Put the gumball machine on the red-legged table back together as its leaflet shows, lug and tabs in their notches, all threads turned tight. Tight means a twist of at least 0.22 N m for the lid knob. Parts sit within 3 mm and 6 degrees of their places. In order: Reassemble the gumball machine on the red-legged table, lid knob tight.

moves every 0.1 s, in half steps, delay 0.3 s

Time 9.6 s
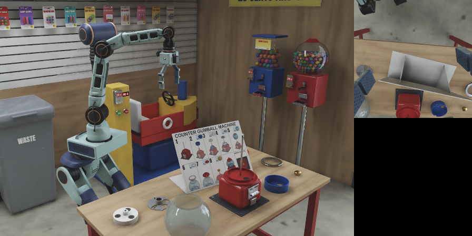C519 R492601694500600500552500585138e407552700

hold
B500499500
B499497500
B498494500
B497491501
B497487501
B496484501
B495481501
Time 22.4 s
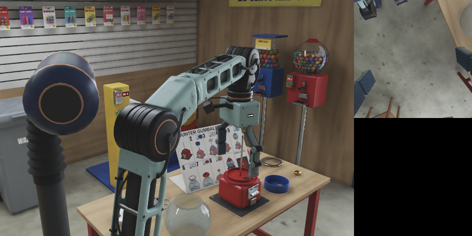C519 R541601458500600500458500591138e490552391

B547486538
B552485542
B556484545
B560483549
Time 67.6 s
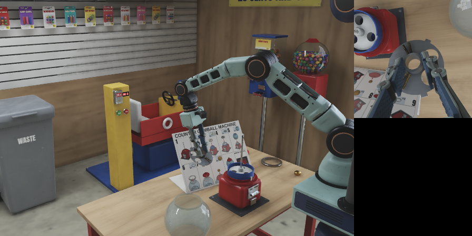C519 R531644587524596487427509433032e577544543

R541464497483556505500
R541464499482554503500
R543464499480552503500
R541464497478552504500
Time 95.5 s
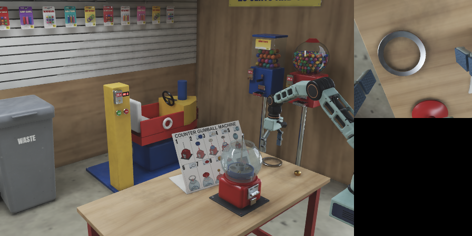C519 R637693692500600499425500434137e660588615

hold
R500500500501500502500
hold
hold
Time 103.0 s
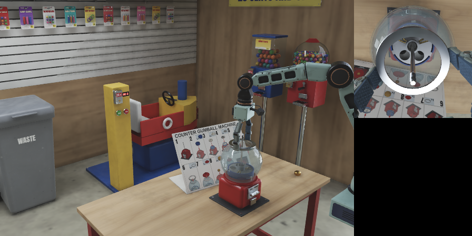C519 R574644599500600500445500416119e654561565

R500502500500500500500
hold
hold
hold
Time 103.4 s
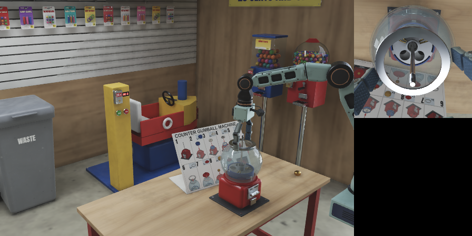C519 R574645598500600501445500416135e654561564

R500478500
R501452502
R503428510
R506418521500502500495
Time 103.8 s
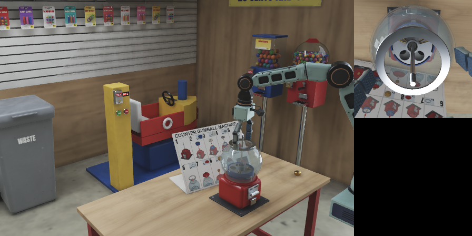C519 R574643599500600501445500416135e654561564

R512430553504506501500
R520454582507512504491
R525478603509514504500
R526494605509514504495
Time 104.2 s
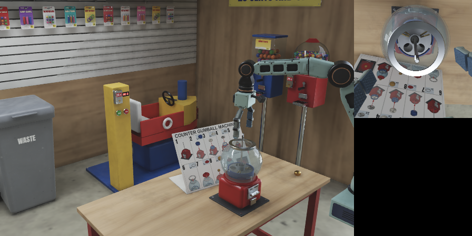C519 R575627604499600502444501417130e655560565

R524502605509514504500
R526502605510514506496
R526500607510514506500
R526498607510514506495
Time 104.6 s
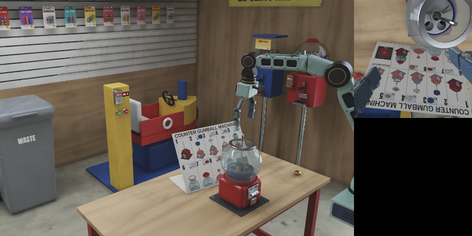C519 R580625626496600509435504424121e655562571

R524500607510514506500
R526500607512514505495
R526500605512514505500
R526500607510514506496
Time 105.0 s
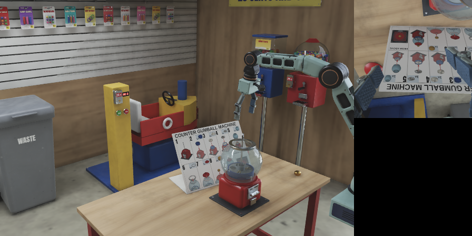C519 R585624647494599515428506430113e655564577

R527502609510514506500
R527504609512514505494
R526510605512514507500
R526520605512516507494
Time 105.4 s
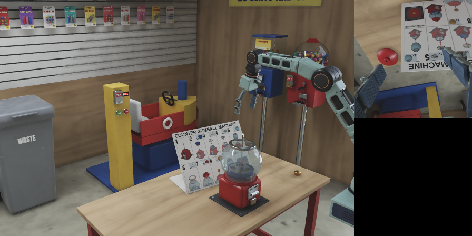C519 R591625673492597523420507440105e652571590

R525536601512516507500
R521550594515516509494
R518564584515518509500
R517574570513516509494e494512510
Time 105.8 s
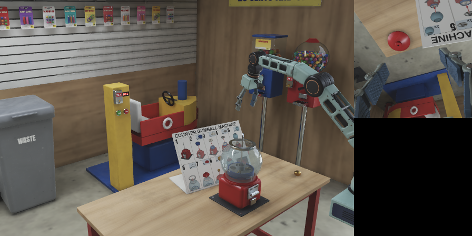C519 R596628692491595530415508449094e651578599

R514588558513516509500e492506502
R510594547515516509495e491506498
R507602533512514507500e489508497
R505606526512512507496
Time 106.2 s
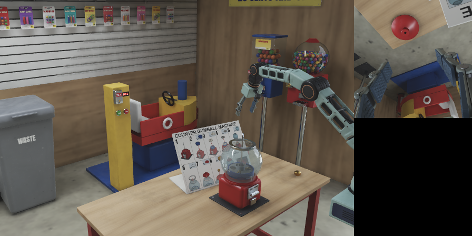C519 R600642710489591540409506460083e650584605

R503608520512512507500
R503608518510512508497
R504596515510510508500
R504584514508510506500
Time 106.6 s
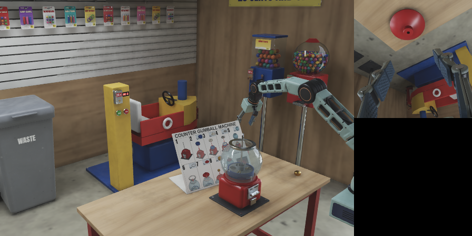C519 R602664718489587549405504470075e648587606

R502562508505508505500
R499542504505504503500
R501518502
R500506500501500502497
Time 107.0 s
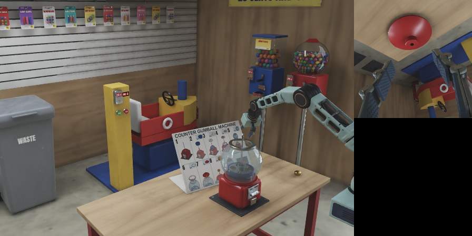C519 R602684721489583555402501478072e644593608

hold
hold
hold
hold
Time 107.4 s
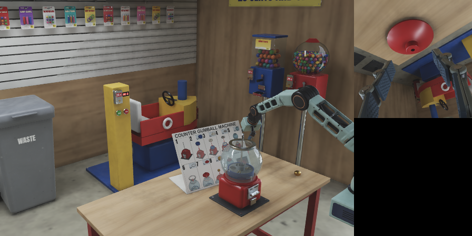C519 R603688722488582556402500479069e642595609

R498512509
R495526520
R493540529
R492544531
R495542528
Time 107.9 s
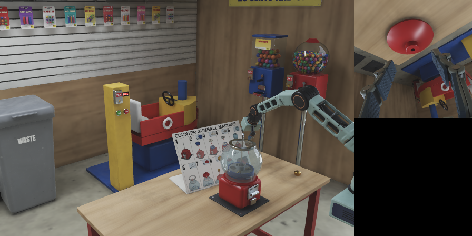C519 R602689723488582556402500479069e642598611

R496536524
R496526518
R497518513
R498508509
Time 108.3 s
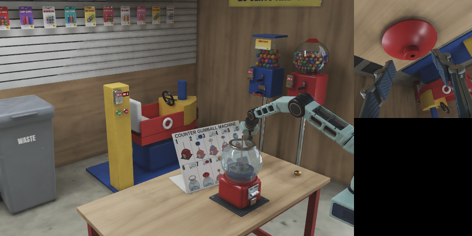C519 R601698729488582556402500479069e641608616

hold
R500500500
R500500500500500500460
R500500500500500500460
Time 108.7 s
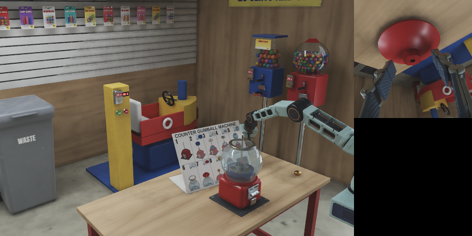C519 R600702732488582556402500479069e642612618

R500500500500500500460
R500498500500500500460
R500498500500500500470
R500500500
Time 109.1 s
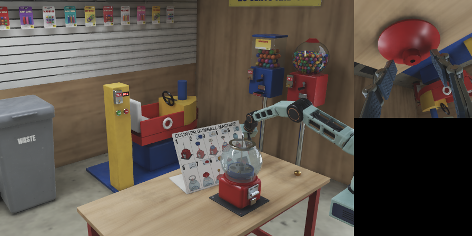C519 R600702732488582556402500479054e642612618

hold
hold
hold
hold
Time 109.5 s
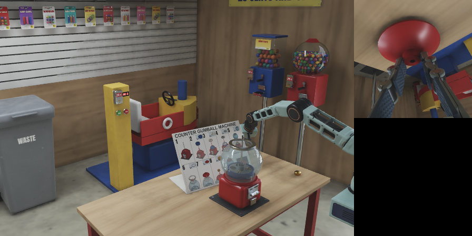C519 R600702732488582556402500479029e642612618

R499478498
R499454498
R502426493
R507410486
R510400477
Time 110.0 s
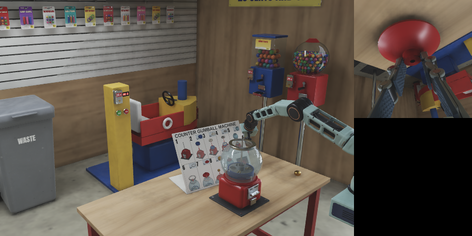C519 R600697731488582556402500479029e642609617

R513396470
R515400465
R514398461
R514400461
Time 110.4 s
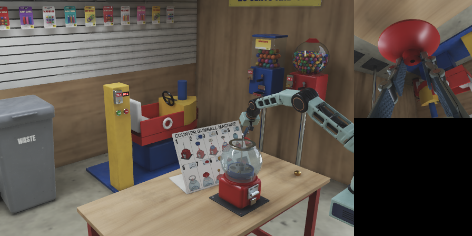C519 R602680728488582556402500479029e644599613

R517402462
R517400462
R514400461
R511400456
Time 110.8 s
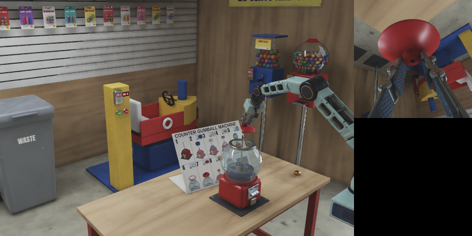C519 R606655719488582556402500479029e650580601

R506406451
R500410444
R491416436499498498500
R484432434501484498500
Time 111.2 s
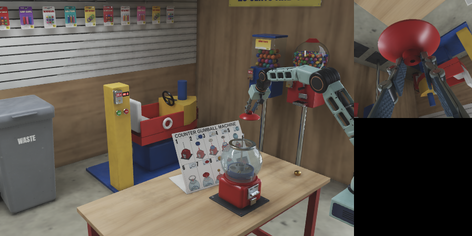C519 R608634709488582556402500479029e655570591

R480448439500466500500
R476462442498452501500
R473470445500444500500
R469478444500440500500
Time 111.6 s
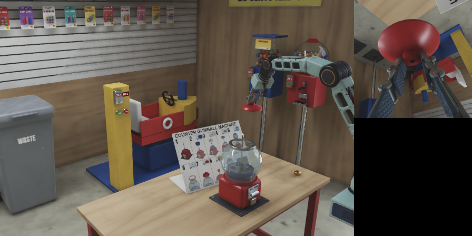C519 R606620695481582555406500467029e662562581

R468480440500440500500
R463486439500440500500
R460490434500440500500
R457494433498440501500
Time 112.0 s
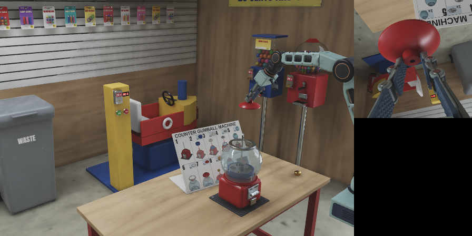C519 R600614683461582542428501431029e671558578

R457498433498440501500
R455502431498440501500
R455500431500440500500
R454500429500440500500
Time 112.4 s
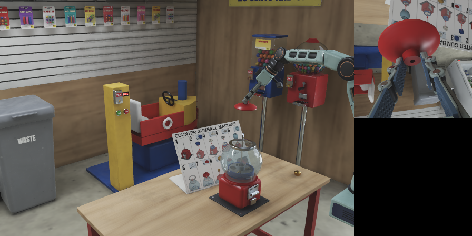C519 R591613668446582520465500406029e674557579

R455500431500442500500
R455500431500440500500
R457500431500440500500e464528535
R457502431498440501500
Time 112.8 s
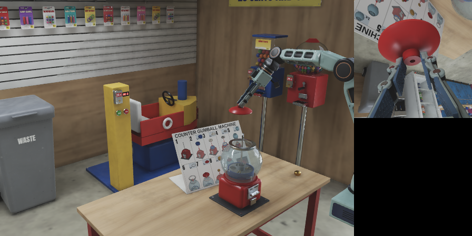C519 R581613653443582495509500400029e671560585

R457500433498442501500
R461500440498448501500
R468500449501456502500
R477500459501466502500
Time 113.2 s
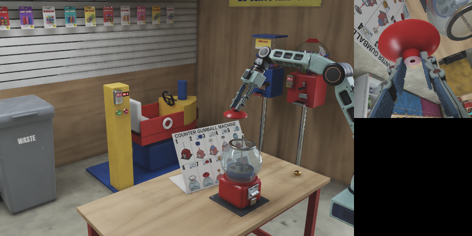C519 R572613638451582471552500414029e663567593

R485498473498478501500
R493500488498488501500
hold
hold
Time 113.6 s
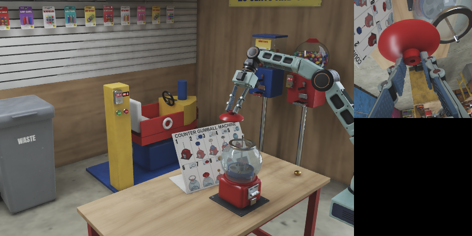C519 R566613629460582459572500430029e655574597

hold
R506500482
R512500460
R520498435502500499500
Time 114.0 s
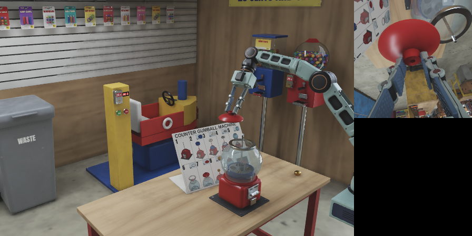C519 R566613629461582458573500432029e654575598

R523500422
R524502413
R525502417
R521504432
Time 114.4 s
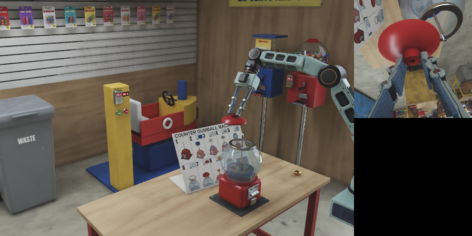C519 R569614619461582458573500432029e660568591

R516504450499498498500
R508508469
R504512484
R502514493
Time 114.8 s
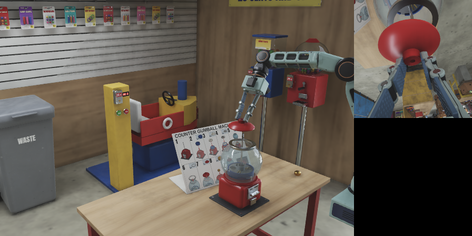C519 R574615602461582459573501432029e669558577

R502514499
R500516500
R500514500
R500508500
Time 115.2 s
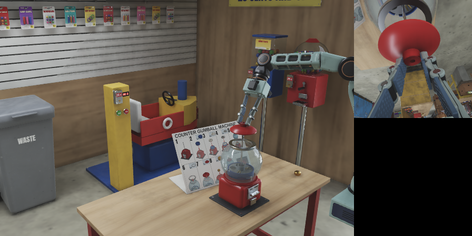C519 R575618599462582458574500432029e671557574

hold
hold
R500518500
R500538500
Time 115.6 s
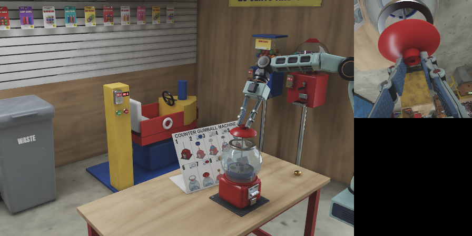C519 R575620599462582458574500432029e671557574

R500544500
R500538500
R502528499
R500520500
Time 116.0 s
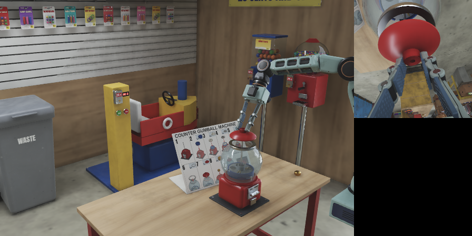C519 R575626599461582458574500432029e671557575

R500516500
R500514500
R502508499
hold
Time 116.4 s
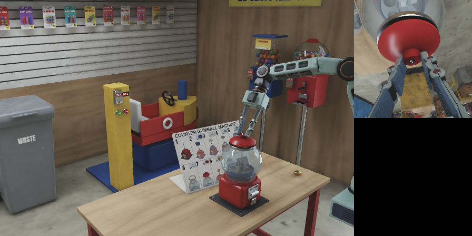C519 R575631599462582458574500432029e670557576

hold
R500502500501500498525
hold
R500500500
hold
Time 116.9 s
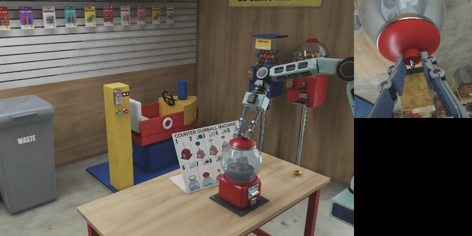C519 R575632599461582458573500432029e670557576

hold
hold
hold
hold
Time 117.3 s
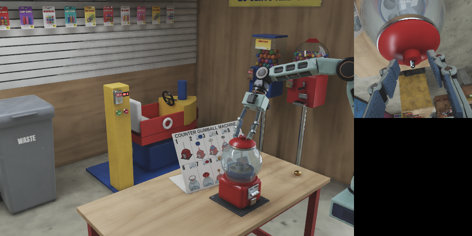C519 R575632599462583458573499432054e670557576

R502480501
R507460504500502500500
R523458515496512493500
R538474525493524483503
R553504536491536475500
R565530541490544472500
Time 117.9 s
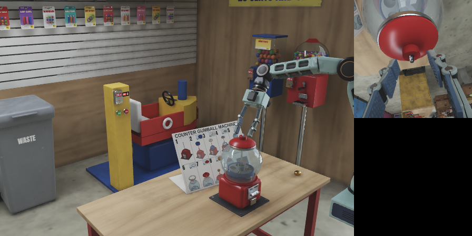C519 R576627600462583459572499431054e672557575

R573546547490550470500
R575550550492550469500
R573550547492548471500
R575552548493552473503
